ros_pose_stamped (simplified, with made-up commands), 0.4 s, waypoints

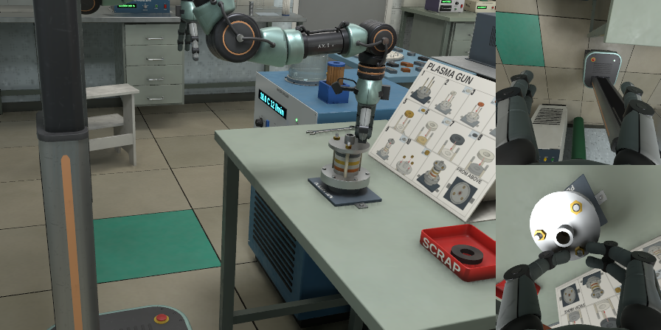R 536 -308 127, 0 1 -100, 53 84 0, 20, tips 0 -20 130, 12 18 131, -12 18 131. L 276 291 225, 0 0 -100, 0 -100 0, 126, tips 0 75 145, 12 -74 147, -12 -74 147. Base. Camera -148 -1393 554, 32 87 -37, 94 -33 4
right_pose: {position: {x: 0.5356, y: -0.3078, z: 0.1273}, orientation: {x: -0.278, y: -0.960, z: -0.003, w: 0.000}}
right_gripper: {position: 0.0202}
right_thumb: {thumb_x: 0.0000, thumb_y: -0.0195, thumb_z: 0.1301}
right_index: {index_x: 0.0115, index_y: 0.0180, index_z: 0.1312}
right_middle: {middle_x: -0.0115, middle_y: 0.0175, middle_z: 0.1312}
left_pose: {position: {x: 0.2761, y: 0.2907, z: 0.2245}, orientation: {x: 1.000, y: -0.001, z: -0.002, w: 0.001}}
left_gripper: {position: 0.1261}
left_thumb: {thumb_x: 0.0000, thumb_y: 0.0751, thumb_z: 0.1455}
left_index: {index_x: 0.0115, index_y: -0.0741, index_z: 0.1465}
left_middle: {middle_x: -0.0115, middle_y: -0.0741, middle_z: 0.1465}
base: {forward: 0.0000, left: 0.0000, turn_left: 0.000}

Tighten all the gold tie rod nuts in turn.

right_pose: {position: {x: 0.5351, y: -0.3079, z: 0.1524}, orientation: {x: -0.421, y: -0.907, z: -0.002, w: 0.000}}
right_gripper: {position: 0.0137}
right_thumb: {thumb_x: 0.0000, thumb_y: -0.0148, thumb_z: 0.1284}
right_index: {index_x: 0.0115, index_y: 0.0150, index_z: 0.1296}
right_middle: {middle_x: -0.0115, middle_y: 0.0147, middle_z: 0.1295}
left_pose: {position: {x: 0.2760, y: 0.2908, z: 0.2246}, orientation: {x: 1.000, y: -0.001, z: -0.002, w: 0.001}}
